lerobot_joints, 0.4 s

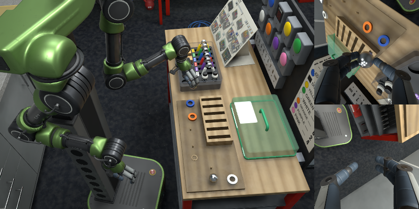R joints 3 -50 138 0 -108 0, 170 -225 957, 35 -2 -94, 94 -4 35, 40, tips 0 -29 145, 12 28 146, -12 28 146. L joints 29 -17 128 -8 -106 -75, 375 319 1008, 47 -32 -82, -54 63 -55, 31, tips 0 24 145, 12 -25 147, -12 -24 146. Torso joints 768. Base. Camera 468 -673 2077, -18 60 -78, 98 21 -6
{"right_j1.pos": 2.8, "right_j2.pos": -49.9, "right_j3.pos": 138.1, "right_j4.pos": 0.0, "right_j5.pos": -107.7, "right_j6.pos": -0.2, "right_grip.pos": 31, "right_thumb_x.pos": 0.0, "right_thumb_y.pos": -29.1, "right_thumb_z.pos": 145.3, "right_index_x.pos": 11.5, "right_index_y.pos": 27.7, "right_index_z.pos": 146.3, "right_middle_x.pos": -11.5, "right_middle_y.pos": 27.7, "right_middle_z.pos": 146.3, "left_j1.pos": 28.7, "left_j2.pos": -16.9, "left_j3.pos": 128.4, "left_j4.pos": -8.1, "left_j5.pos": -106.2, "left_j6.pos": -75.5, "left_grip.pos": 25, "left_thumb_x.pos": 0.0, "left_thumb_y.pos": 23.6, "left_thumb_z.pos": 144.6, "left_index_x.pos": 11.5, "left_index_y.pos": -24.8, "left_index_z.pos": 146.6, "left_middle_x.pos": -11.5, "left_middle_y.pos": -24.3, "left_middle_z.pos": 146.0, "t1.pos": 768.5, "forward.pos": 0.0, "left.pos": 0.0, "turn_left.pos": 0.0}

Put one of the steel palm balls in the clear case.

{"right_j1.pos": 2.9, "right_j2.pos": -49.9, "right_j3.pos": 138.0, "right_j4.pos": -0.1, "right_j5.pos": -107.7, "right_j6.pos": -0.3, "right_grip.pos": 32, "right_thumb_x.pos": 0.0, "right_thumb_y.pos": -28.9, "right_thumb_z.pos": 144.9, "right_index_x.pos": 11.5, "right_index_y.pos": 28.0, "right_index_z.pos": 146.4, "right_middle_x.pos": -11.5, "right_middle_y.pos": 28.0, "right_middle_z.pos": 146.4, "left_j1.pos": 40.2, "left_j2.pos": -7.1, "left_j3.pos": 121.0, "left_j4.pos": -21.1, "left_j5.pos": -104.8, "left_j6.pos": -115.0, "left_grip.pos": 13, "left_thumb_x.pos": 0.0, "left_thumb_y.pos": 4.0, "left_thumb_z.pos": 136.8, "left_index_x.pos": 11.5, "left_index_y.pos": -7.5, "left_index_z.pos": 141.2, "left_middle_x.pos": -11.5, "left_middle_y.pos": -8.6, "left_middle_z.pos": 140.4, "t1.pos": 768.5, "forward.pos": 0.1, "left.pos": 0.0, "turn_left.pos": 0.0}
